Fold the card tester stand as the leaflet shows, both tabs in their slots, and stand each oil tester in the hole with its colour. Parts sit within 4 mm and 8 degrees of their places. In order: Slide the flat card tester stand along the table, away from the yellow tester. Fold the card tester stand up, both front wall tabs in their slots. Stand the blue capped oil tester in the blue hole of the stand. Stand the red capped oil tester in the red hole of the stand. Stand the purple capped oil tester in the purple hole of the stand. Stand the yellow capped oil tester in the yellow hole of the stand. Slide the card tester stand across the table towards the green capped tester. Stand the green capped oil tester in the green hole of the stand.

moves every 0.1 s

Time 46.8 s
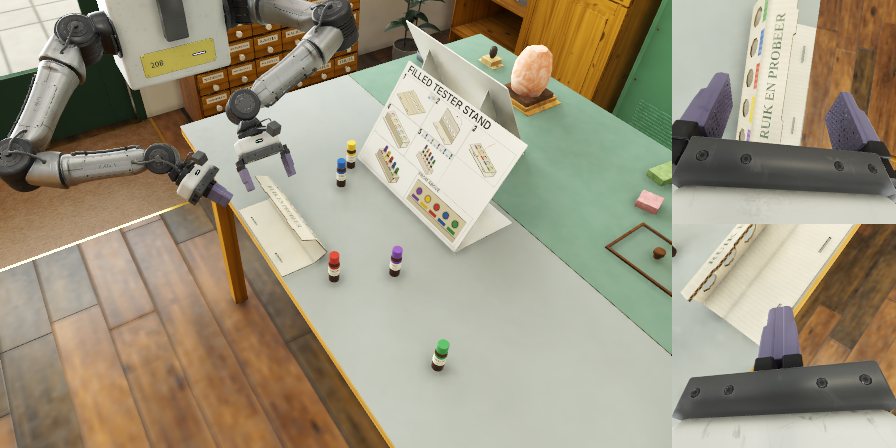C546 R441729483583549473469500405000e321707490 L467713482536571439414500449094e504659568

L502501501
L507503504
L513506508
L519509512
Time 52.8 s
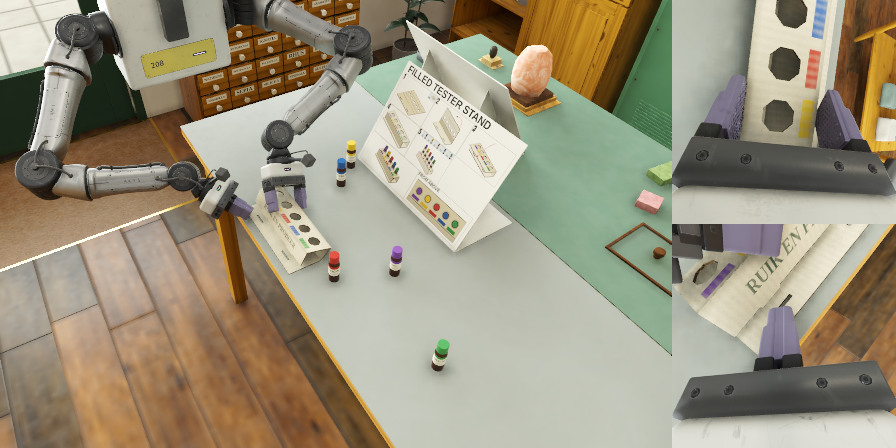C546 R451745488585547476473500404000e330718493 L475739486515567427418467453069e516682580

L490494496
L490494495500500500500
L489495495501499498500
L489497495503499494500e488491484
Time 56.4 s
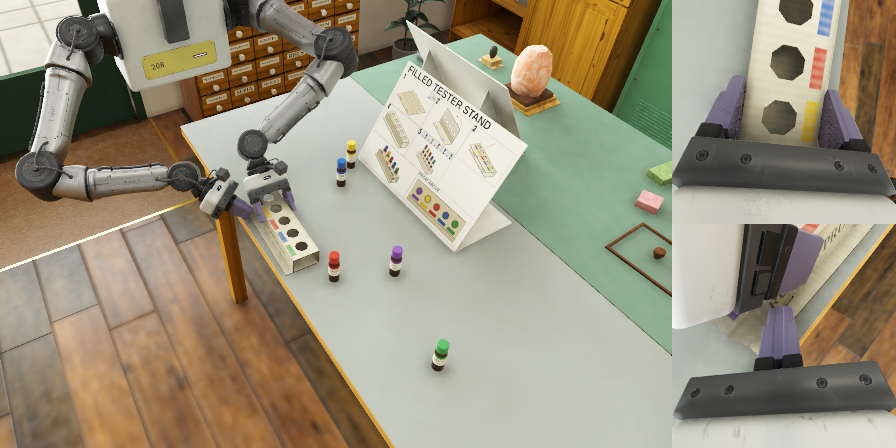C546 R451745488585548477473500404000e330719493 L469741482535570438413499450068e504677566

L495513501
hold
hold
R497501498 L493516500502499499506
R493495496 L491518499502499498500
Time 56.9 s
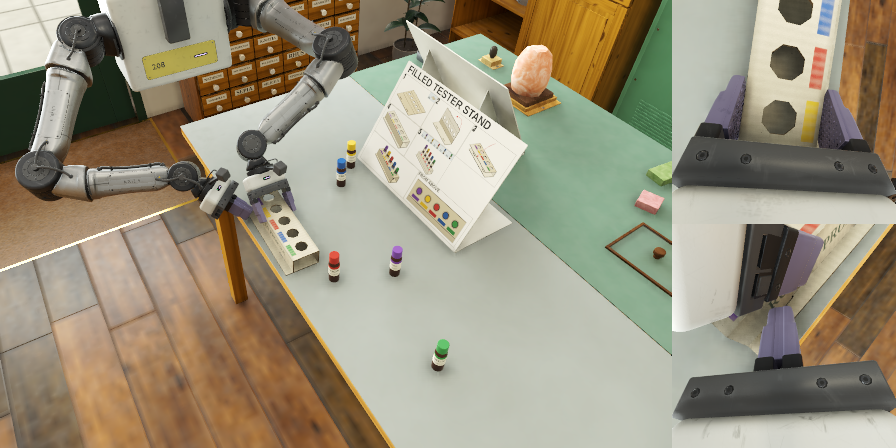C546 R451745488584548477473500404000e330718493 L469741482535570438413500451069e504677566

R485490496 L492520499503499497500
R475489497 L493522499
R464486498 L494522501
R457481497 L495521501500499500510
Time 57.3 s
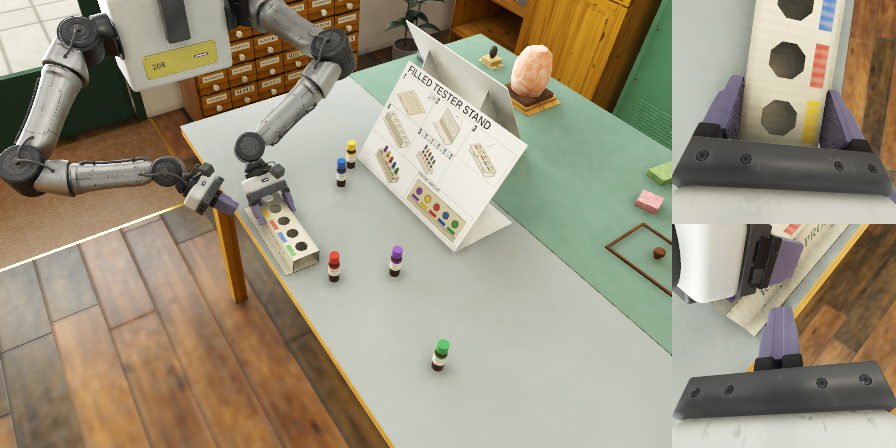C546 R443739486584548476473500404000e321713492 L469742482537572441413504450071e502677564

R451476497
R447474497 L495514500497499499500
R447472497 L496508500495499499500
R449472497 L496501500
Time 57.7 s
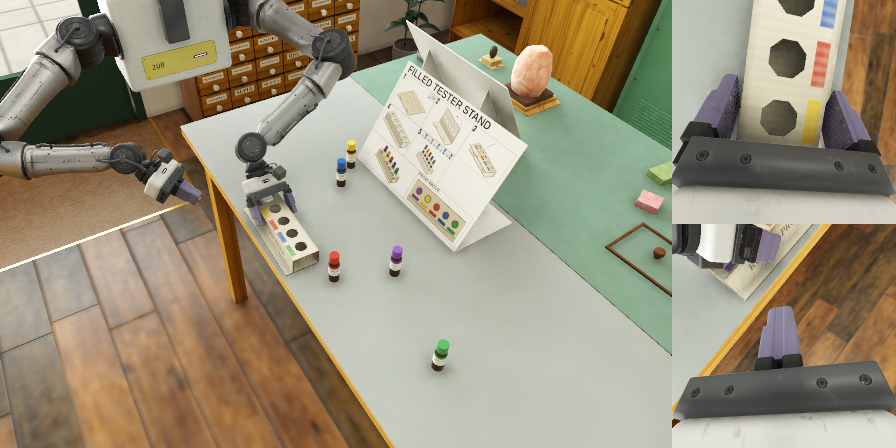C546 R419726484584548476473500404000e301701494 L468743482534573441413501451080e503677565

R456475498 L496496501495499498500
R465481498 L498492501495499499500
R482489499 L502492500
R495496499
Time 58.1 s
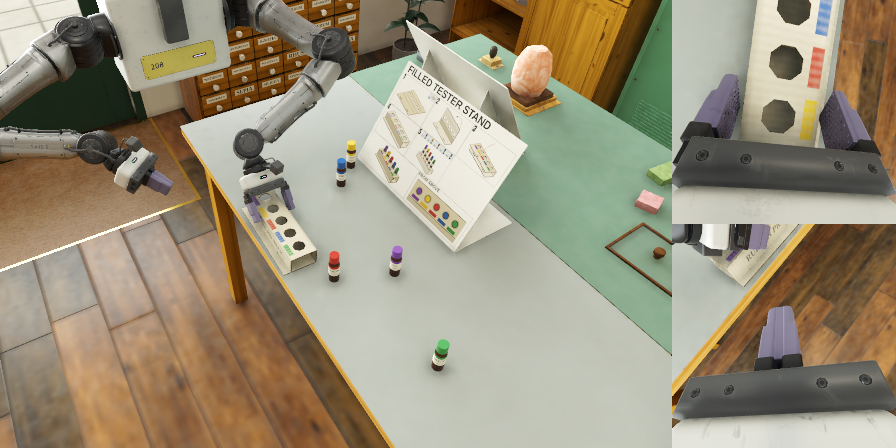C546 R407719484584548476473500404000e287691499 L467740482535571439413500450080e503677566

hold
hold
L499501500
hold
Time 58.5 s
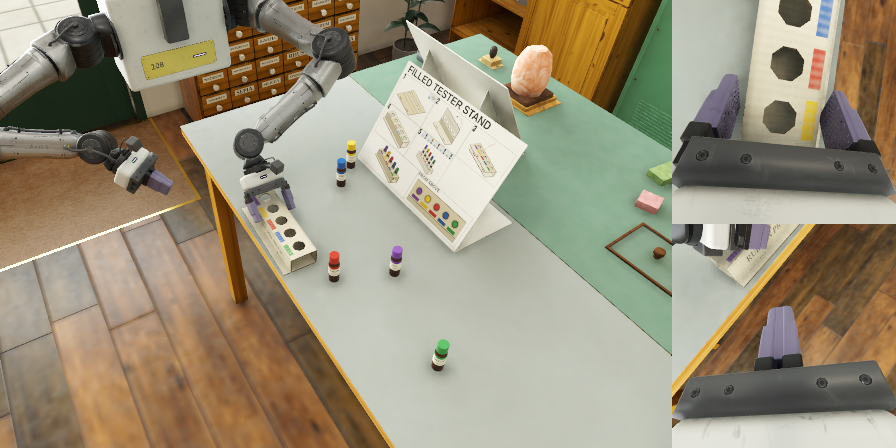C546 R407719483584548477473500404000e287691499 L467740482536570439413500450080e503677566

hold
R501501500
hold
R500501500
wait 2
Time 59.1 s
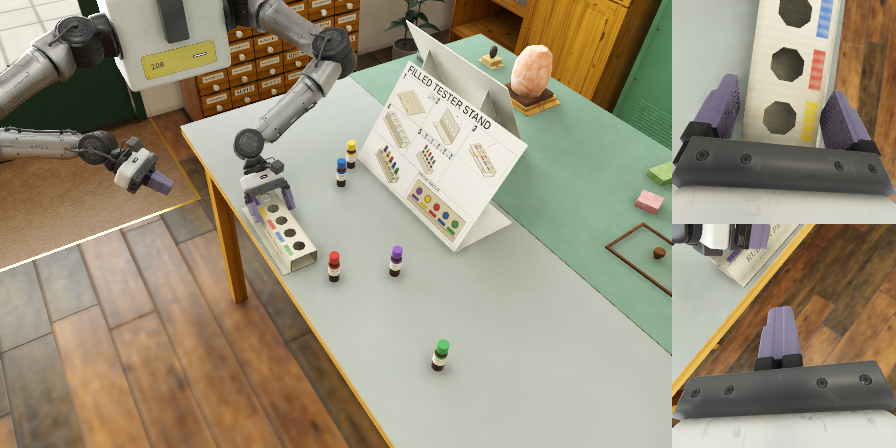C546 R407720483584548476473500404000e287691499 L467740482536570438413500450080e503677566

Re500500500 L500488500e501489501
L500473500e502481502
Re500503501 L501459500e502474504
L501453500e503470506
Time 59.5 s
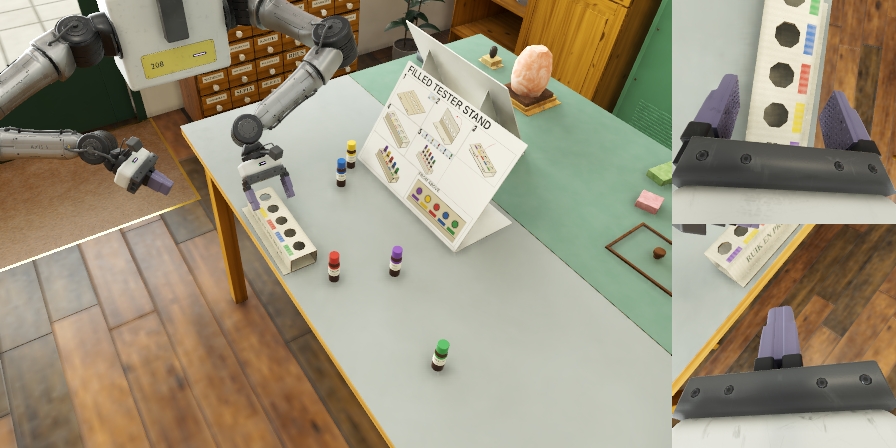C546 R407720483584548476473500404000e287691499 L468728482536570438413500450080e504670567

L500455500
L500462500
L500479500
L500492500
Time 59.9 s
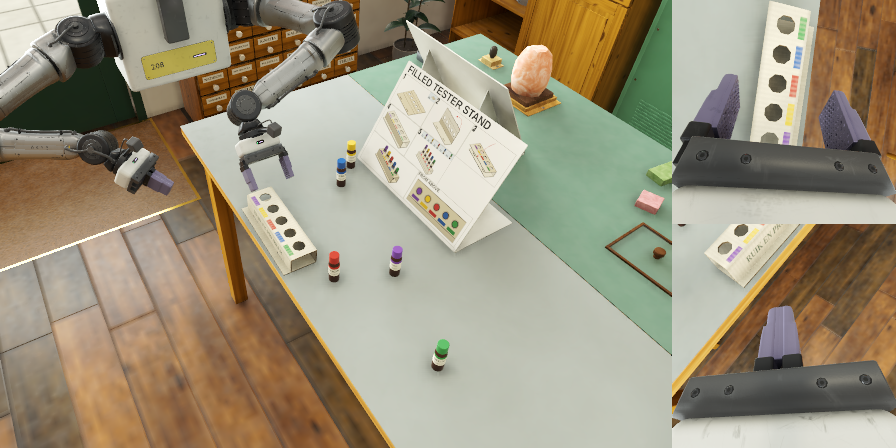C546 R407720483584548476473500404000e287692499 L468714482536570438413500450080e505661569

hold
hold
hold
L502501501500499500500 B500500498
L505501504 B500500495
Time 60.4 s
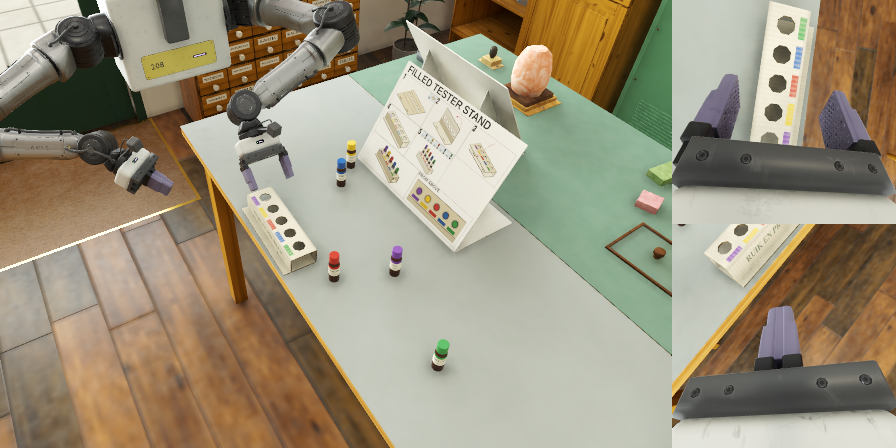C546 R407720483584548476473500404000e286692500 L468714482536570439414500450080e505661569

L508501506500498500500 B500500491
L511500507500497500500 B500500488
L513500509500497500500 B500500485
L516500510500497500500e510497511 B500500483
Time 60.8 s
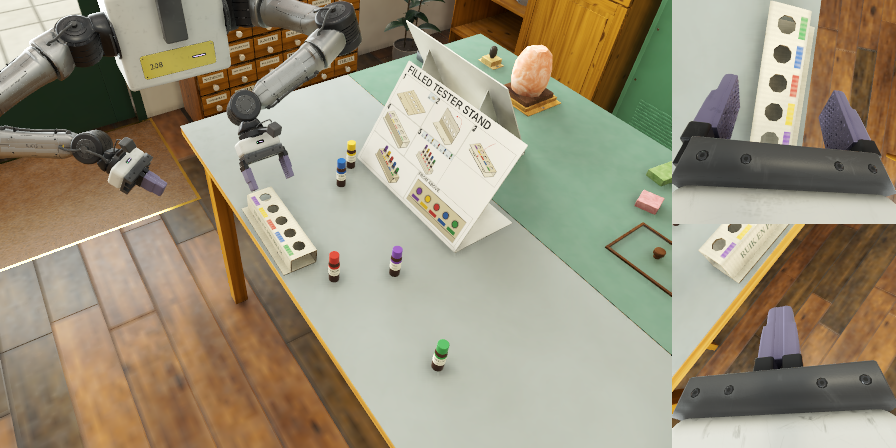C546 R402720483583548473470500405000e283692503 L468714483536570439414500449080e506661568

L518500512500496500500e511497512 B500500481
L519500513500496500500e512499513 B500500479
L520500513500496500500e512500513 B500500478
L520500513500495500500e511497513 B500500477
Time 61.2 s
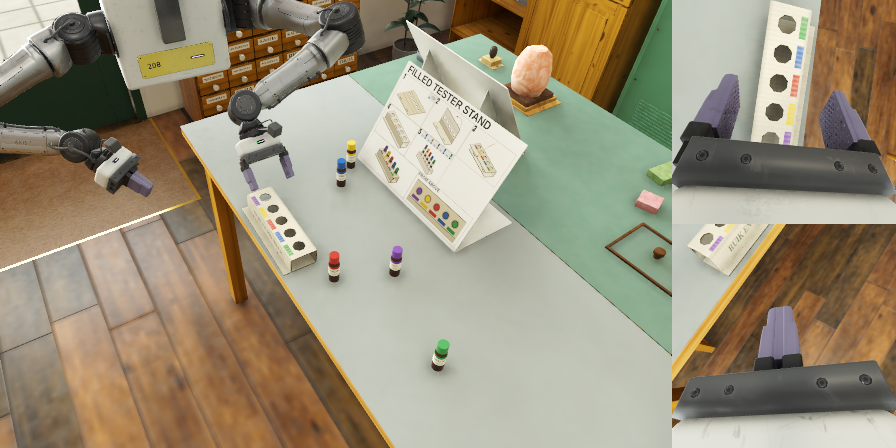C546 R395720482582548469465500406000e276692509 L468714483536570438414500450080e509660565

L520500513500495500500 B500500478
L519500512500496500500 B500500479
L518500511500496500500 B500500481
L516501510501496500500 B500500482
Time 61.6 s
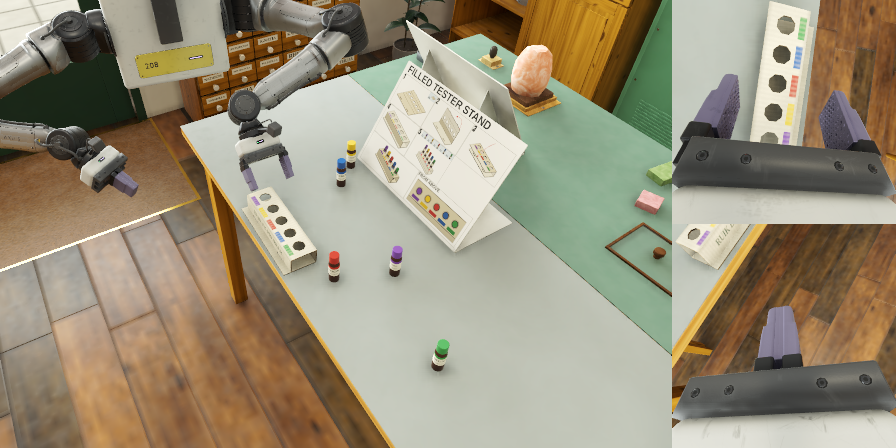C546 R386720481579548463458500409000e270692517 L468714483536570438414500450080e510660563

L513501509501497500500 B500500485
L510500507500498500500 B500500488
L508500505 B500500491
L505500503500499500500 B500500495
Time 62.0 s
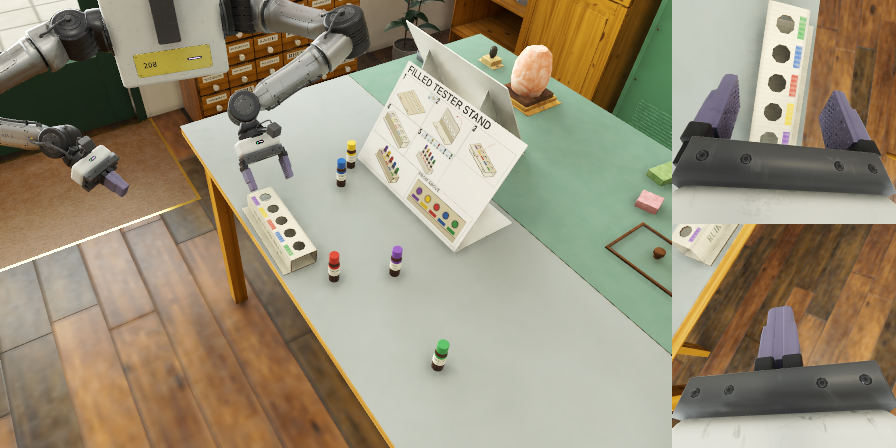C546 R381720481578548461455500411000e266692521 L467714482535571439413500450080e511660561

hold
hold
hold
R500502500 L500499500
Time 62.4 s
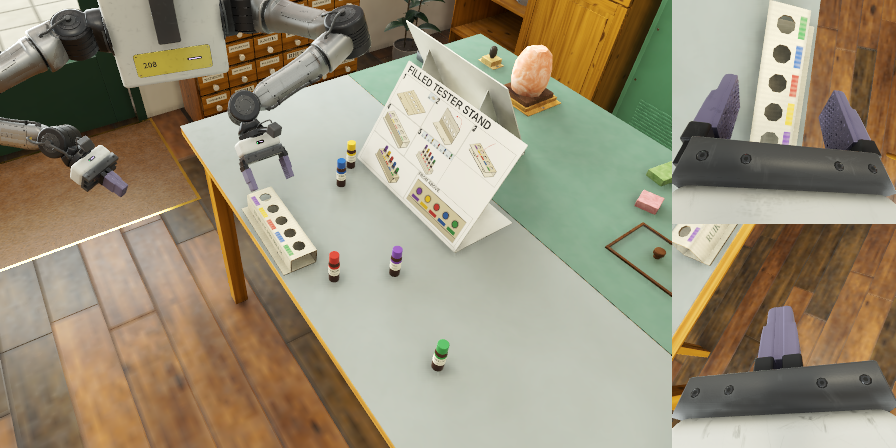C546 R380720481578548460454500411000e266692521 L468714483536571439414500450080e512660561

R500505500e500505500 Le500502501
R500510500e500510500 Le500505502
R500514500e500514500 Le500507503
R500516500e500517500 Le500507503
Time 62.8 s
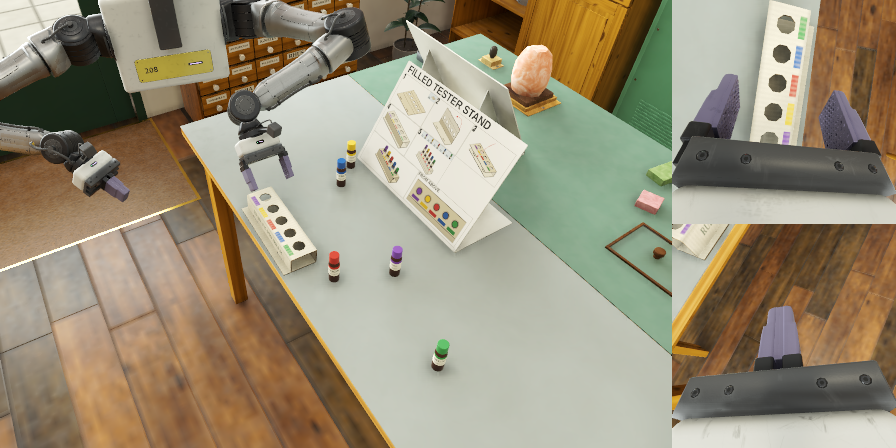C546 R380725481578548460454500411000e266695521 L468714483536571439414500450080e512662562

R500517500e500518500 Le500508503
R500518500e500518500 Le500509503
R500516500e500517500 Le500508503
R500514500e500514500 L500500500e500507502
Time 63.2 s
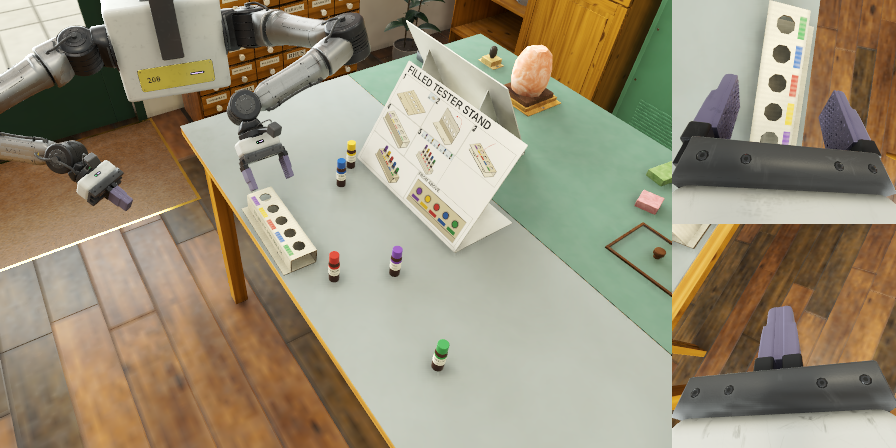C546 R380732481578548460454500411000e266703521 L468714483535571439414500450080e512665563

R500510500e500510500 L500501500e500505502
R500506500 Le500503501
hold
hold
hold
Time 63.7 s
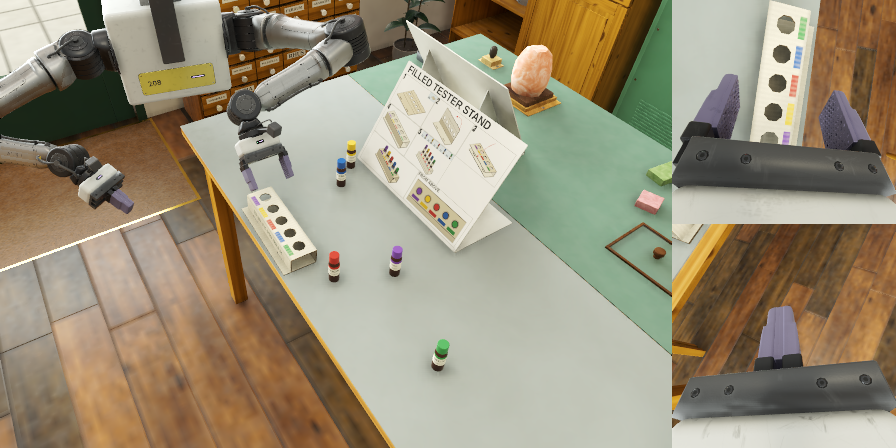C546 R380734481578548460454500411000e266706521 L468714482536571439414500450080e512667564

hold
hold
L510501508500497500497
L521501517500494500491
L532501525500492500500
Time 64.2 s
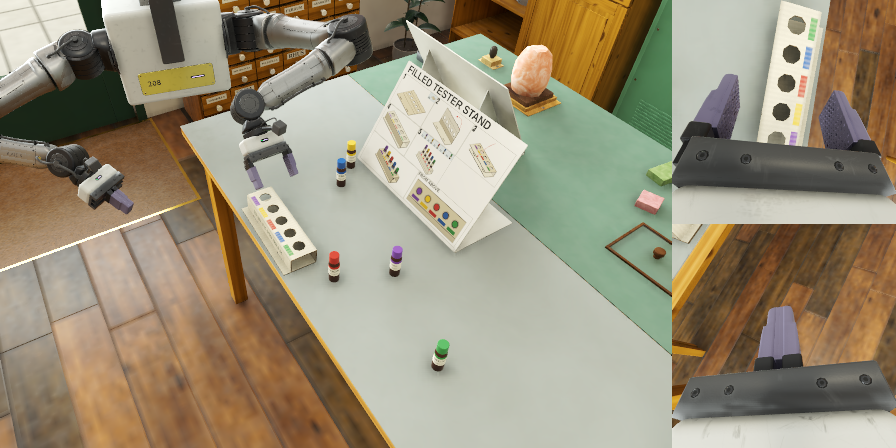C546 R380734481578548460454500411000e266706521 L472715486538571440416500446080e514667567

L538502530499490499486e522502530
L540503532499489499500e521502532
L540502533500489499494e520502534
L540502533500488500500e519504535
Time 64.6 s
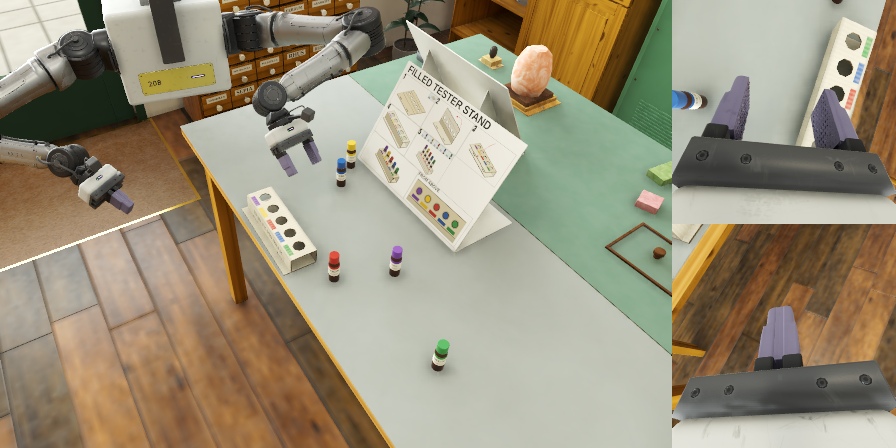C546 R380734481578548460454500411000e266706521 L486715497546570445424500436062e524668581

L540502532500488500494
L540502532500489499500
L539502531500489499500
L532502526500491499500
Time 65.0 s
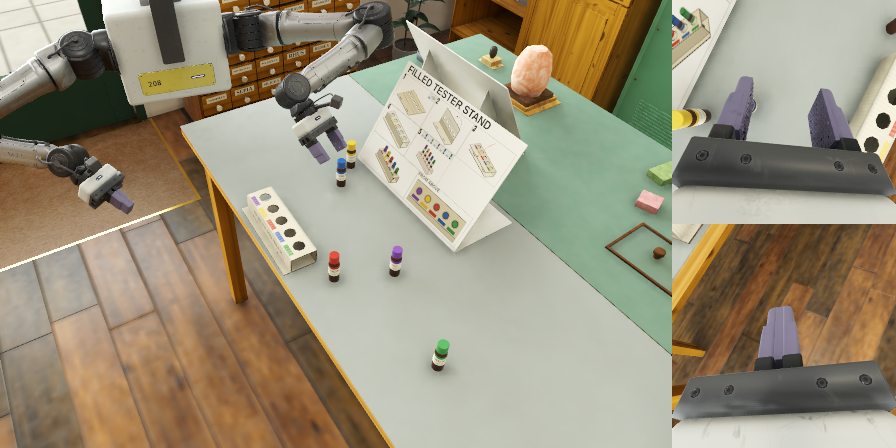C546 R380734481578548460454500411000e266706521 L505716513556569454437500422056e531672596

L523501519500494500500e506502522
L512501510500496500500e504500513
L503500503500498500497
L499500499500500500497
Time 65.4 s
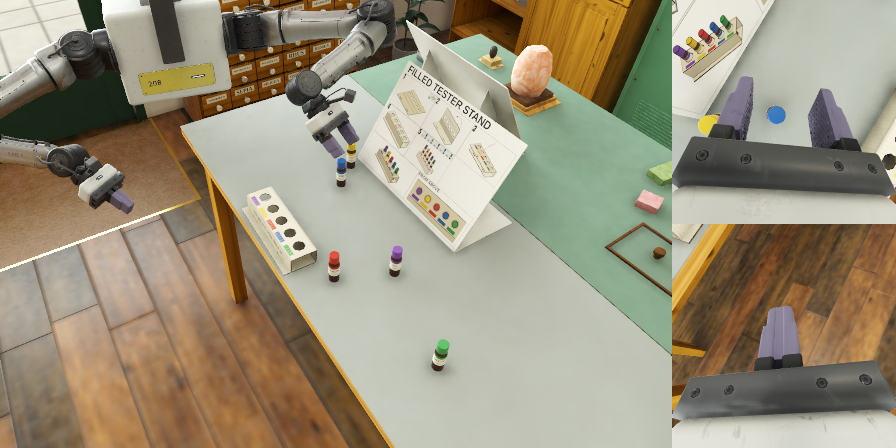C546 R380734481578548460454500411000e266706521 L512717518559569458442500418056e533673602

L499500499500500500497
hold
hold
hold
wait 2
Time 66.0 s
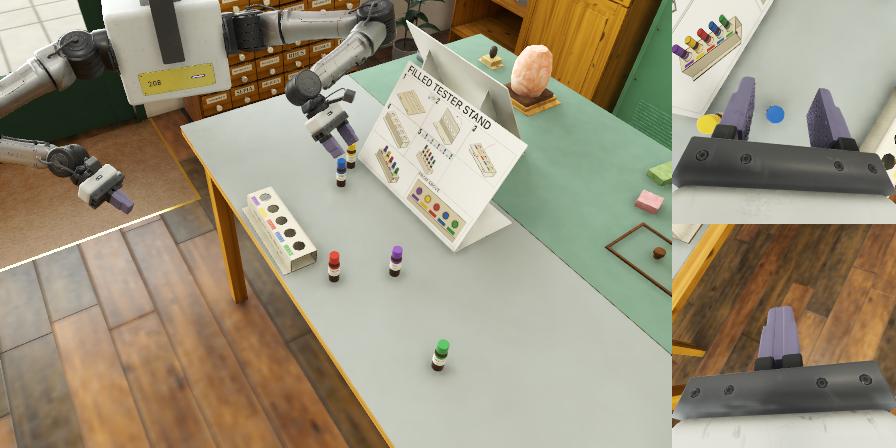C546 R380734481578548460454500411000e266706521 L511717518559569458442500418053e533673602

hold
L500499500
hold
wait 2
L500510500
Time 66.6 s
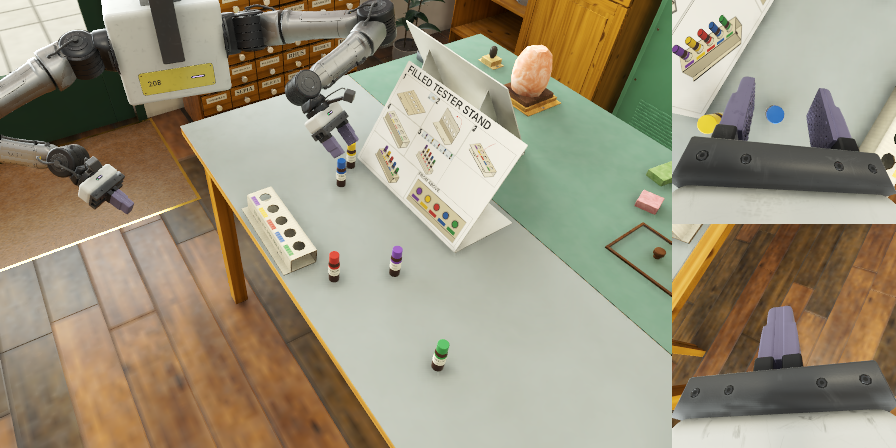C546 R380734481578548460454500411000e266706521 L511716518559569458442500418053e533673602

L501521501500500500496
L501526501
L501524501500500500493
L500519500
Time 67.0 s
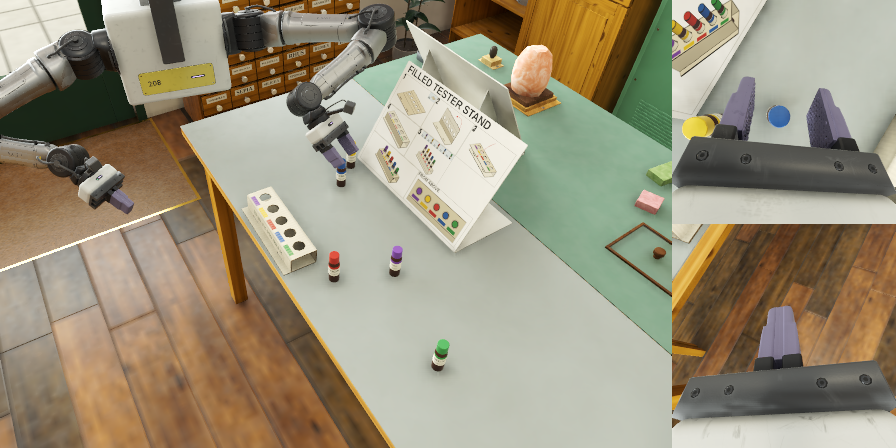C546 R380734481578548460454500411000e266706521 L512726518559569458442500418052e533677601

L500515500e499503496
L500508500
hold
L500500500
L500500500500500500460
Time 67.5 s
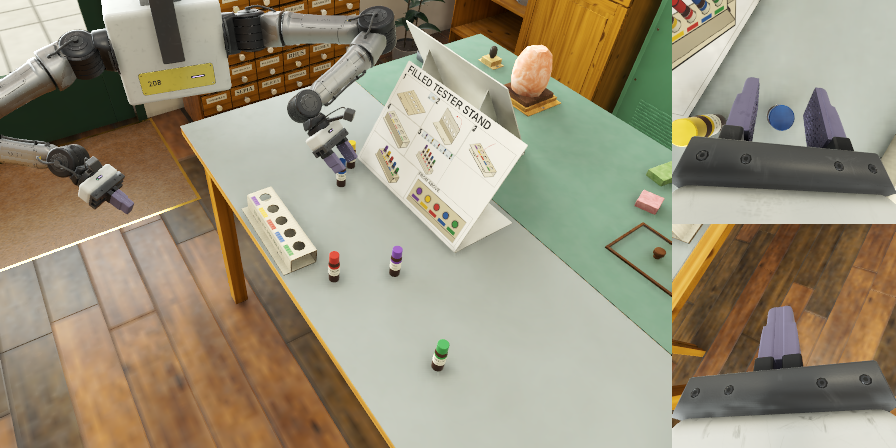C546 R380734481578548460454500411000e266706521 L512730518559569458442500419046e533678600

L500500500500500500460
L500500500500500500460
hold
L500500500500500500461
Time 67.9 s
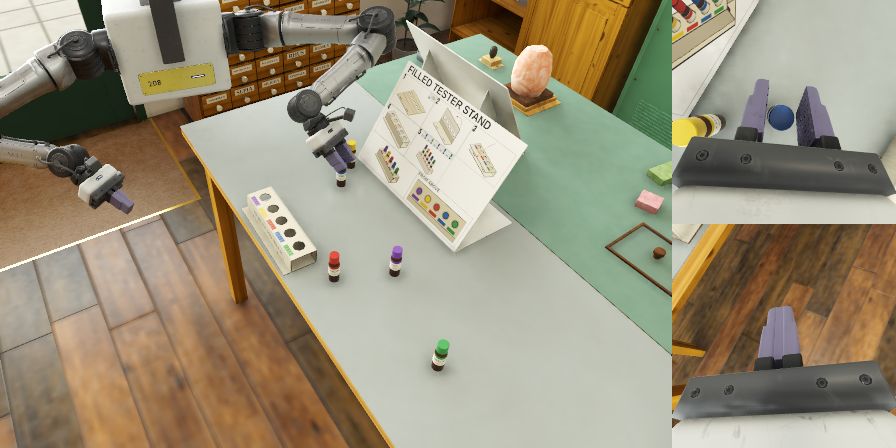C546 R380734481578548460454500411000e266706521 L512730518559569458442500419026e533678600

hold
hold
hold
L500495500
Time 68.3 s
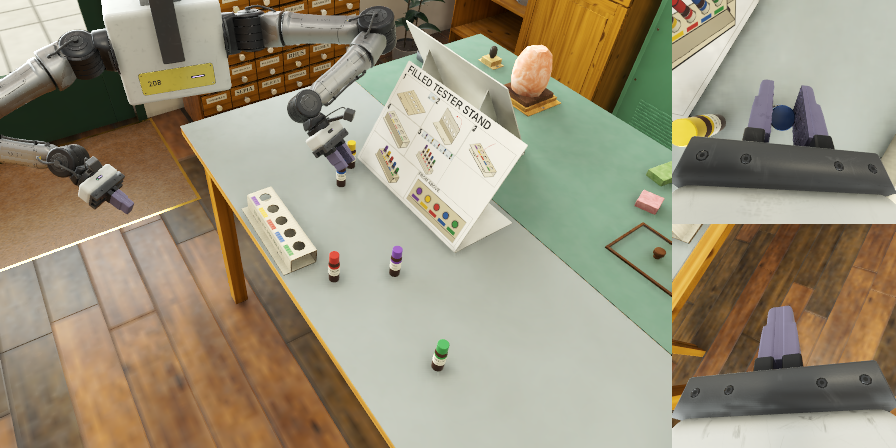C546 R380734481578548460454500411000e266706521 L512730518559569458442500419022e533678600

L500485500
L499473498500501500500
L498462496500502500500
L492463485500505500500e495482494
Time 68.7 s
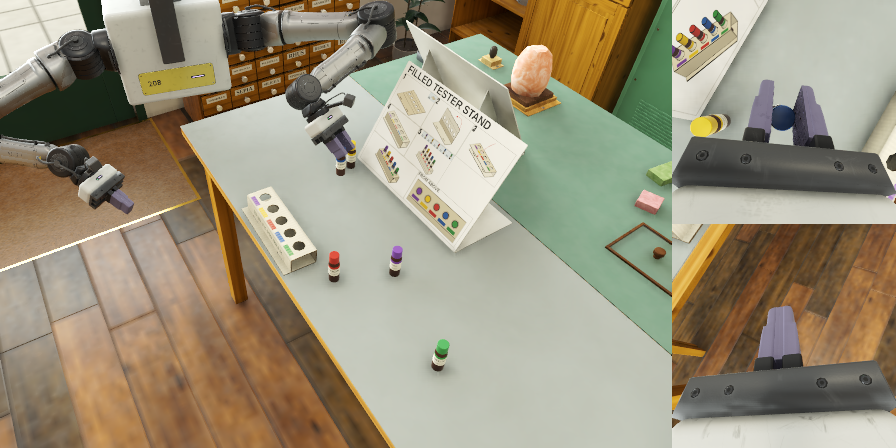C546 R380734481578548460454500411000e266706521 L511717517558569457440500420022e533675602

L482473468500511500500e490482478
L474485455500516500500e488488469
L470495450500519500500e487493466
L469501449499519500500e485497464
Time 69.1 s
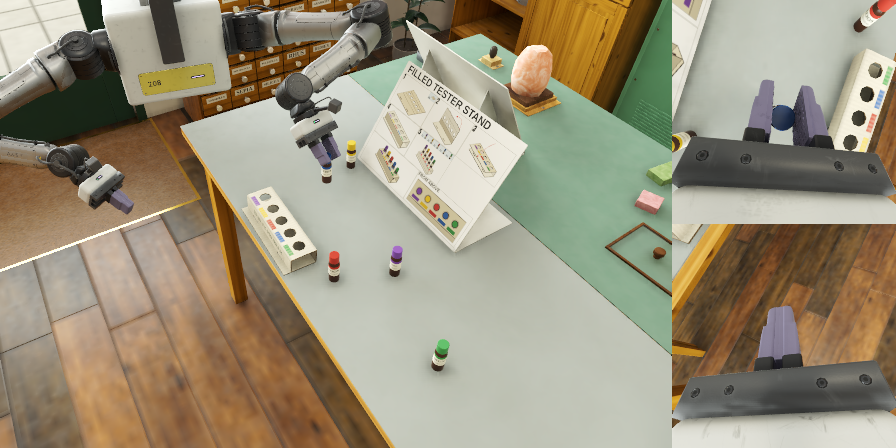C546 R380734481578548460454500411000e266706521 L500712498546569445423500436022e528669590

L469502449499519500500e484498465
L469503449500520500500e483501466
L469502449500520500500e481502466
L469503449499519500500e480502467
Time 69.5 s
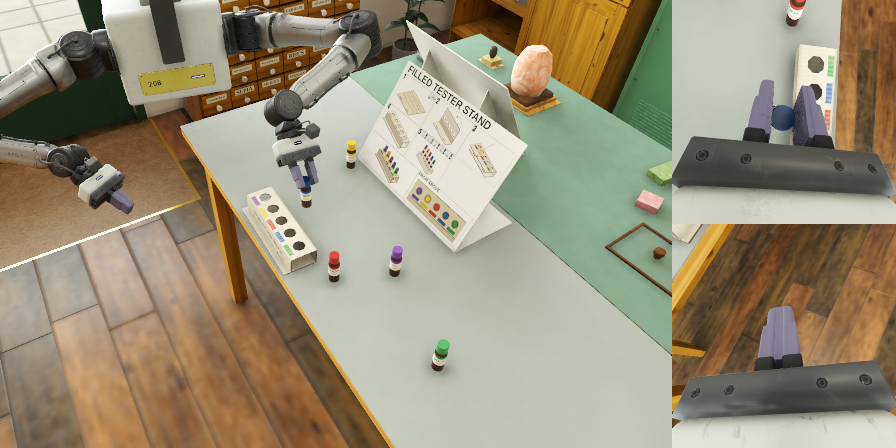C546 R380734481578548460454500411000e266706521 L487713476529569434408500460022e521669575

L469502449499519500500
L475506459500516500500
L485511476500510500500
L494512491
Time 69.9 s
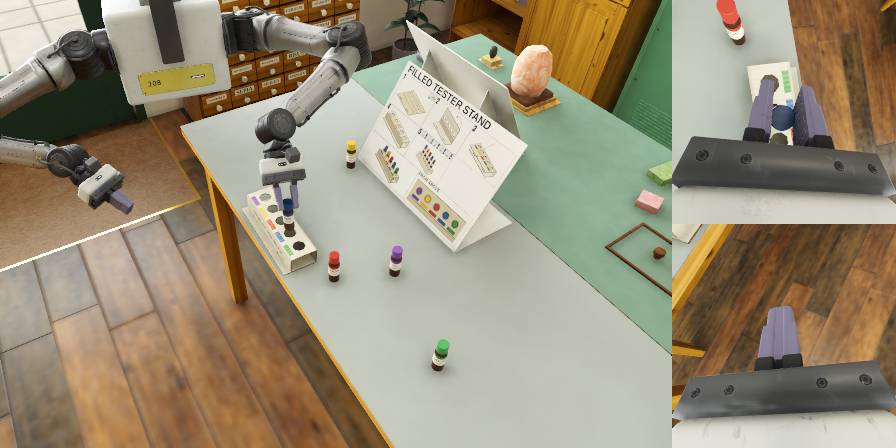C546 R380734481578548460454500411000e266706521 L478716462516569429402500478022e513671564

L499507498
hold
hold
hold
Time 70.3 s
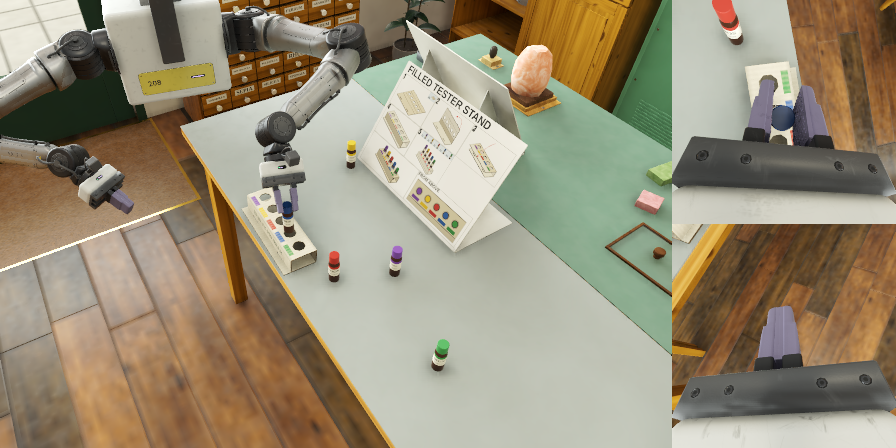C546 R380734481578548460454500411000e266706521 L478717461516569429402500478022e512672563

L501502501500501500500
L502504501
L502507500
L501510499
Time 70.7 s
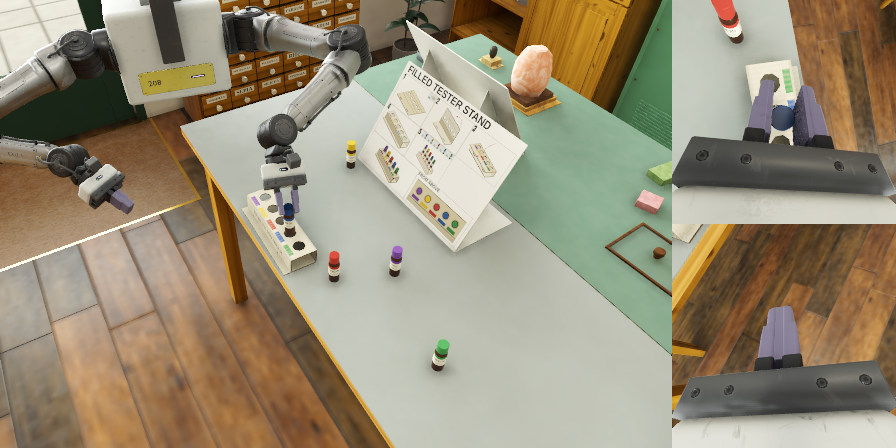C546 R380734481578548460454500411000e266706521 L478719462515569429402500479022e513673563

L500513500
L499516500
L500518500
L500518500e499508497
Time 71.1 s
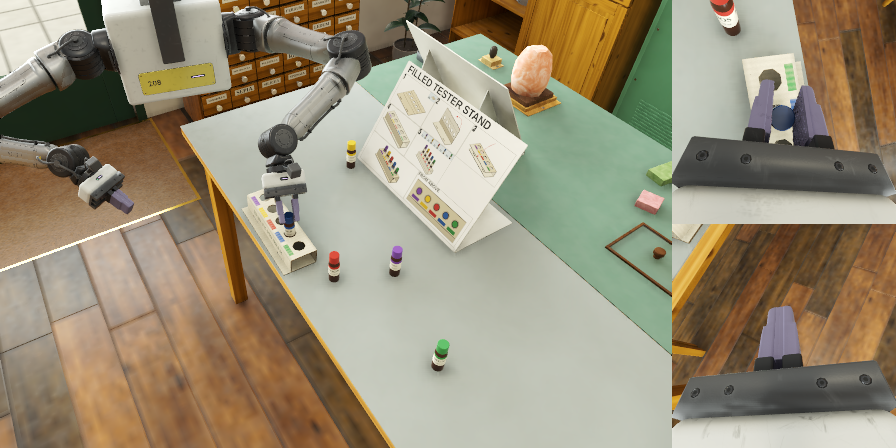C546 R380734481578548460454500411000e266706521 L478726461515569429402500479022e513677562

L500514500e499505498
L500510500500500500515e499504498
L500505500
hold
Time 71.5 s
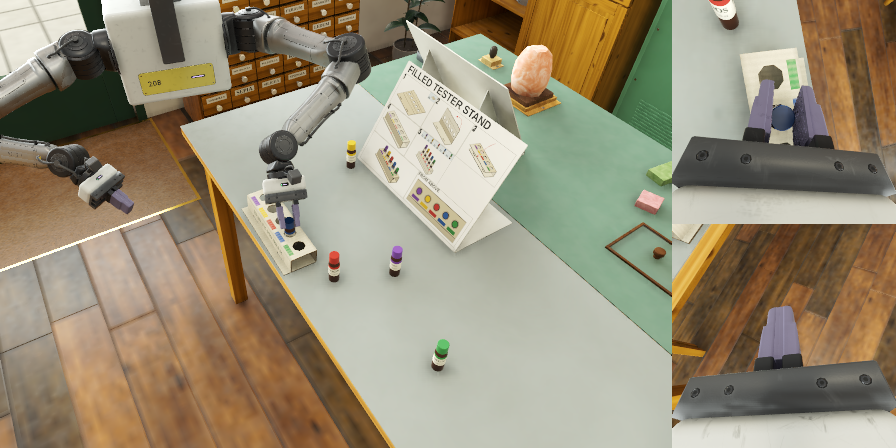C546 R381734481578548460454500411000e266706521 L478729461515569429402500479022e513678562

hold
hold
hold
L500498500
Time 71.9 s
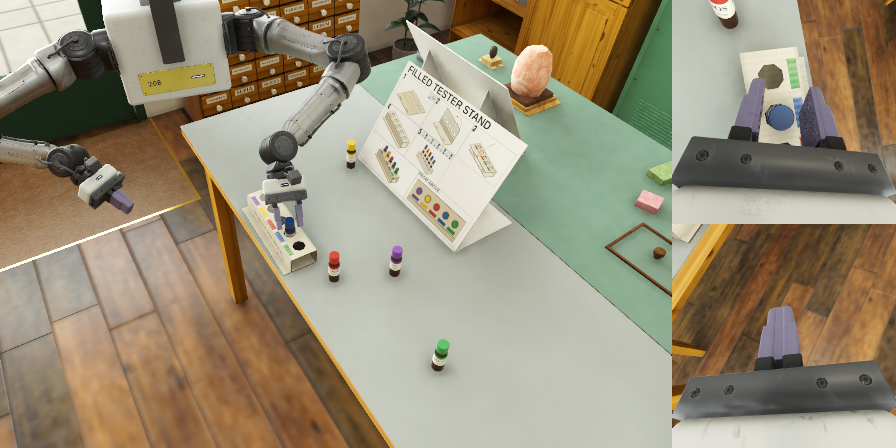C546 R380734481578548460454500411000e266706521 L478730461515569429402500479037e513679562

L500490500
L500480500
L502471498
L505468495499499500505
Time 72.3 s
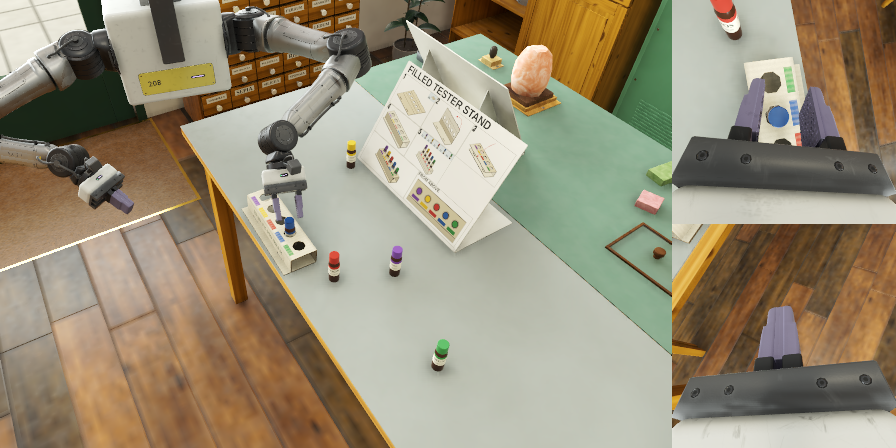C546 R380734481578548460454500411000e266706521 L479720461515569429402500479037e513675563

L515473485498498500500e496487499
L526484475497497499510
L533494468496496499500
L535502466496496499507
